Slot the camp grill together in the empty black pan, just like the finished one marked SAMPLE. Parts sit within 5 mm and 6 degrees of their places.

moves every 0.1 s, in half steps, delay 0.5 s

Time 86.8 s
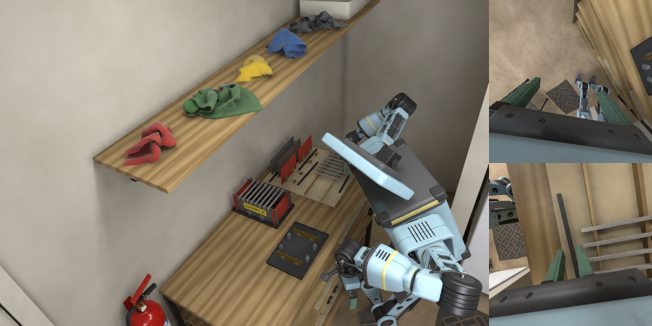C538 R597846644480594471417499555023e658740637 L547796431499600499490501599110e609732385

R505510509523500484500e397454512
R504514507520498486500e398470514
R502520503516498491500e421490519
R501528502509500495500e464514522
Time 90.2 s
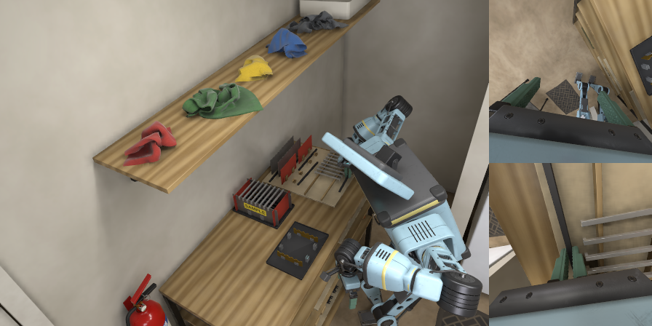C538 R599852647499600500416499554009e657745642 L547795431499600499490501599110e609732385

R401466475e428526548
R402462473501502502500e423530543
R404462469e420536541
R406460464e415542537
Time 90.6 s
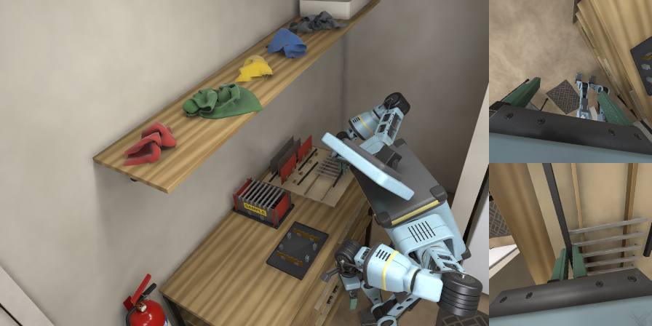C538 R587841646499600500416499554009e652742644 L547795431499600499490500599110e609732385

R408462460
R409466453
R412472446
R414484438500502500500
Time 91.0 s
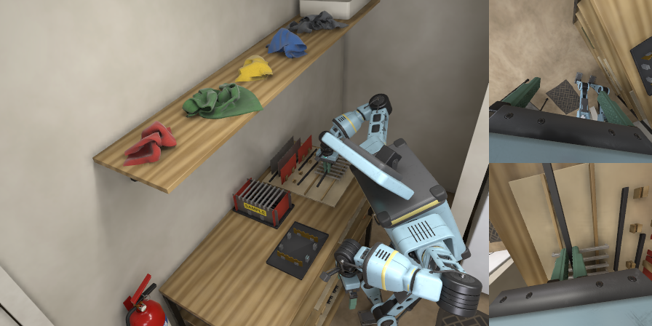C538 R563832640499600500416499555009e631750657 L547796431499600499490501599110e609732385

R420496428
R427502420
R435500413499500503500e387578470
R445498407499502503500e391562458
